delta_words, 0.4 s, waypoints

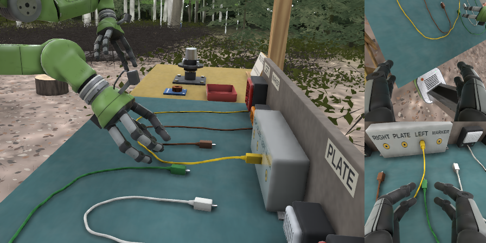R -44 280 657, 75 64 -15, -20 0 -98, 37, tips 18 -26 147, 18 27 147, -18 27 147, -18 -27 147. L -210 196 1174, 27 78 -56, -50 -38 -78, 126, tips 18 74 147, 18 -74 147, -18 -74 147, -18 74 147. Base. Camera 335, 1 32 95, 100 -4 0

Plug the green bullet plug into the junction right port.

R right 18 down 20 near 8 tipaway 0 close 17t500510500i500492500m500490500r500508500 L right 0 B500500500
